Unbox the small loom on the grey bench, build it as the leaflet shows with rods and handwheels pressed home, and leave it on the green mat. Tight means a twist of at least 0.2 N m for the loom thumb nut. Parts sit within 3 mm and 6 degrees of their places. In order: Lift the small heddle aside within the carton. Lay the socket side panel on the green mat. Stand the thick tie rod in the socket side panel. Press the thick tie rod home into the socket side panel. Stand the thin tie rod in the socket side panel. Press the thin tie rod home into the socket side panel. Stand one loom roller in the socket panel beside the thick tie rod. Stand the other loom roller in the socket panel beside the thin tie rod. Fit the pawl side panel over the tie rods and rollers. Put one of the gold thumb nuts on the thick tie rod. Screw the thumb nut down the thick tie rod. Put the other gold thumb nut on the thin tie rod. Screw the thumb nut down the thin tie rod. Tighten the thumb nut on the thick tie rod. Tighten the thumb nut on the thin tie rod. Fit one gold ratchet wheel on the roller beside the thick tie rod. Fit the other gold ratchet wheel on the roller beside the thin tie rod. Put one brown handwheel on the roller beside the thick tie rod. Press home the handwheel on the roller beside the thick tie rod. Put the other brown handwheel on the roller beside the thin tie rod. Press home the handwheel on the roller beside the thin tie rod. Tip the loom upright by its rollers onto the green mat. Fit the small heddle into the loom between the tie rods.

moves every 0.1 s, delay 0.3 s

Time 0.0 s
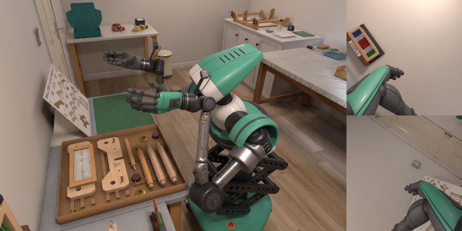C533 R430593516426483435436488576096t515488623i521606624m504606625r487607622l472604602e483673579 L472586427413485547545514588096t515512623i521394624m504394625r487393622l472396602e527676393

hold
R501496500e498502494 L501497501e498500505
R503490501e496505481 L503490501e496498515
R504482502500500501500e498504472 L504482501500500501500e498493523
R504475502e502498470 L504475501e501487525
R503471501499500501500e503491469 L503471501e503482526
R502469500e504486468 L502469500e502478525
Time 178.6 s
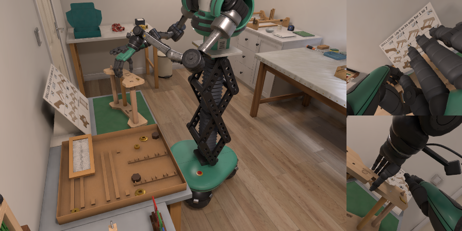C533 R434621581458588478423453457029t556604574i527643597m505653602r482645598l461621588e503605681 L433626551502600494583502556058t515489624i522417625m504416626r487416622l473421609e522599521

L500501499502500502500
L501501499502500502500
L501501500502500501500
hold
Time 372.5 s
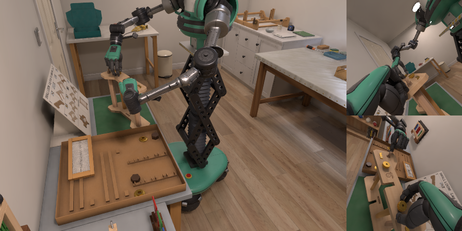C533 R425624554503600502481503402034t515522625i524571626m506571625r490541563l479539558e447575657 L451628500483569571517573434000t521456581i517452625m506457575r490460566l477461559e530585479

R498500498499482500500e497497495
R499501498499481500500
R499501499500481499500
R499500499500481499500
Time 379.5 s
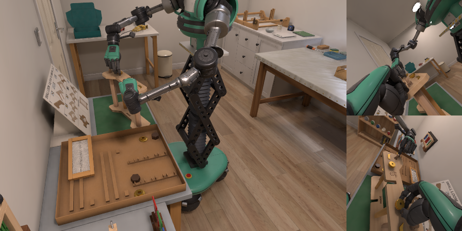C533 R424625554502600502493502400001t511540621i524562624m506551620r490540559l479540553e446573657 L451628500483569571517573434000t521456581i517453624m506457575r490460566l477461559e530585479

R500501499501519501500e500499501 Li503514494
R500501499501513500500t500487504i501505502m500506502 L501511499
Rt500489503r500500502l500500502 Li503513494
Rt501493502r500500502l500500502
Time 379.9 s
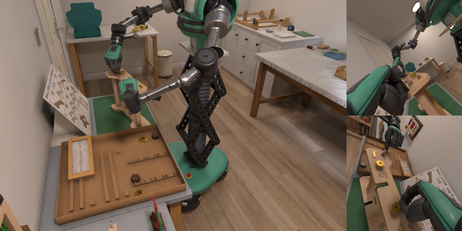C533 R425624554503600502466502406000t515544621i523557624m506556624r491540561l478540555e447573658 L451627501483569571517573434000t521456581i517453624m506457575r490460566l477461559e530585479

Rt501494501 Li504514494
Rt502496501r500500502 Li504514494
R499500499500501500500r500501501l501500501 Li503514494
R499500498500510500500
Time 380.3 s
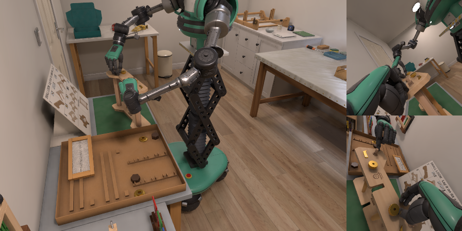C533 R425624554503600502458503409013t514533625i524560626m506560625r491539564l478539558e447573658 L451628500483569571517573434000t521456581i517453624m506457575r490460566l477461559e530585479

R499501498501521501500i500501500m500501500
R499501497501521501500t501493499i500506499m500507500
R500500497500512501500t502488499i500511500m500511500 Li504515493
Rt503487499
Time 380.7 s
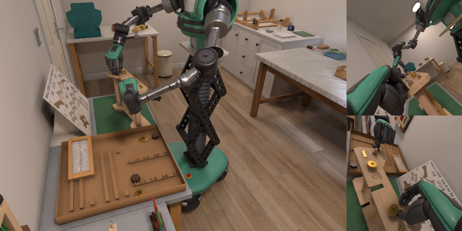C533 R425624554503600502450503413015t515530625i524560626m506560625r491540566l479539560e447574658 L451628500483569571517573434000t521456581i517452625m506457575r490460566l477461559e530585479

hold
Rt503493499 Li504516492
Rt502495500 Li503515493
Rt502498500 Li504516493
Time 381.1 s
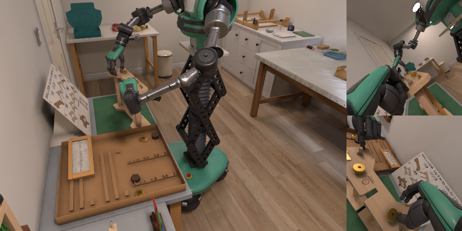C533 R424625554502600502438503422035t515521624i524571626m506571625r491540566l479539560e447575657 L451628500483569571517573434000t521456581i517451625m506457575r490460566l477461559e530585479

Rt501500501 Li502513495
Rt501501501 Li503514494
Rt501503501 Li504516493
Rt501504500 Li504518492
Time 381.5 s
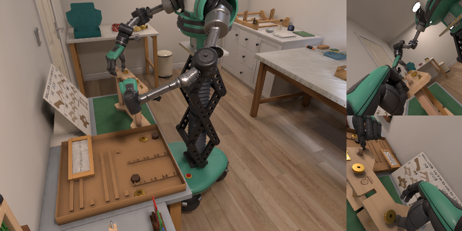C533 R425624554502600502438503422040t516516624i524571626m506571625r491540566l479539560e447575657 L451628500483569571517573434000t521456581i517450625m506457575r490460566l477461559e530585479

R499501500500494499500t501504500 Li505518492
R499501500500486499500t501504500
R498501500500481499500t500503500 Li505518492
R498501500500480499500t499501500 Li505518492
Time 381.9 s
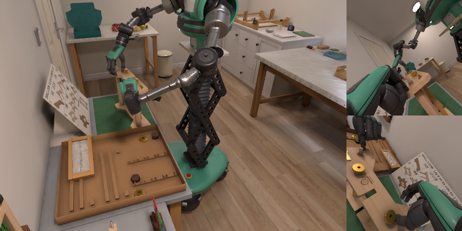C533 R425624554503600502440503420037t516520624i524571626m506571625r491540566l479539560e447575657 L451628500483569571517573434000t521456581i517451625m506457575r490460566l477461559e530585479

R498501499499479499500
R498500499499479500500t499500500
R499500499499480500500 Li505518492
R499500499500480499500
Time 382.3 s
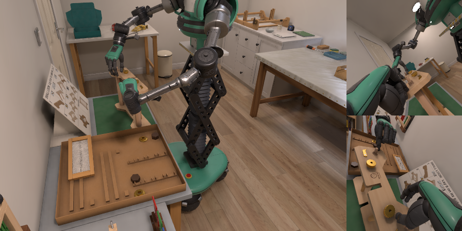C533 R425625554503600502464503407034t516522624i524571626m506571625r491540566l479539560e447573658 L451628500483569571517573434000t521456581i517452625m506457575r490460566l477461559e530585479

R499501498500479499500
R498501498499479499500
R498501499499480500500
R499501499500480500500
